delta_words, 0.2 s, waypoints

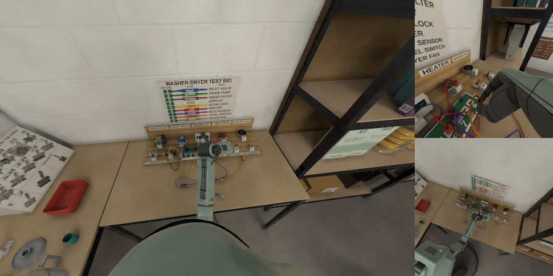R 86 684 565, -11 87 48, 96 -3 28, 1, tips 20 42 147, 22 71 149, 9 54 75, -13 52 67. Base. Head -17 46. Camera 1627, 0 72 70, 100 0 0

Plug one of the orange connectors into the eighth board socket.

R left 10 down 11 away 12 tipaway 15 cw 12 tipleft 4 close 1t503518494i503482493m500499500r500499500 B500500500 E501503
